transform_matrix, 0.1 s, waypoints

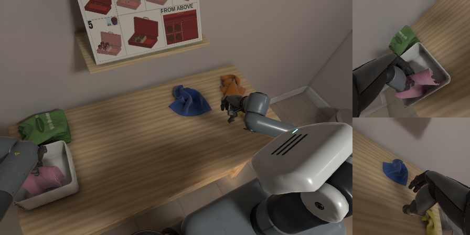R 461 -320 962, -1 1 -100, 96 -27 -1, 49, tips 16 14 123, 27 80 125, 6 80 124, -16 80 121. L 542 436 938, -35 2 -94, -94 5 35, 3, tips 12 -39 122, 24 -57 124, 6 -61 125, -13 -54 121. Base. Camera 66 227 1757, 48 -34 -81, -46 -88 10
right matrix: 0.273 0.962 -0.008 0.461 0.962 -0.273 0.011 -0.320 0.008 -0.010 -1.000 0.962; gripper: 0.049; thumb: 0.016 0.014 0.123; index: 0.027 0.080 0.125; middle: 0.006 0.080 0.124; ring: -0.016 0.080 0.121
left matrix: -0.055 -0.937 -0.345 0.542 -0.998 0.050 0.024 0.436 -0.005 0.346 -0.938 0.938; gripper: 0.003; thumb: 0.012 -0.039 0.122; index: 0.024 -0.057 0.124; middle: 0.006 -0.061 0.125; ring: -0.013 -0.054 0.121
base: 0.000 0.000 0.000

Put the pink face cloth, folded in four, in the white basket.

right matrix: 0.262 0.965 -0.006 0.461 0.965 -0.262 0.005 -0.320 0.003 -0.008 -1.000 0.963; gripper: 0.050; thumb: 0.017 0.014 0.123; index: 0.026 0.080 0.125; middle: 0.006 0.079 0.124; ring: -0.015 0.080 0.121
left matrix: -0.056 -0.945 -0.322 0.535 -0.998 0.053 0.018 0.434 0.000 0.323 -0.946 0.928; gripper: 0.000; thumb: 0.022 -0.073 0.105; index: 0.023 -0.039 0.116; middle: 0.006 -0.049 0.120; ring: -0.013 -0.053 0.121
base: 0.000 0.000 0.001
